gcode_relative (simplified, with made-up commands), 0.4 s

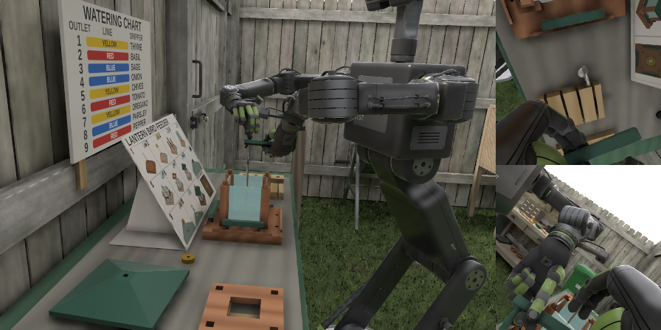R 380 -214 1055, -5 60 -80, -5 80 60, 26, tips 15 26 124, 24 67 125, 6 67 125, -10 40 66, -21 39 59. L 334 -197 1021, 12 -97 -20, 2 -20 98, 0, tips 15 -39 122, 23 -55 124, 7 -53 123, -10 -43 56, -22 -42 51. Base. Camera 722 936 1271, -27 -93 -26, -96 27 4

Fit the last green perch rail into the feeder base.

T1 G91 G1 X-0.1 Y-5.8 Z8.1 A0.0 B0.0 C0.0 S26.0
T2 G91 G1 X0.0 Y0.0 Z0.0 A0.0 B0.0 C0.0 S0.0
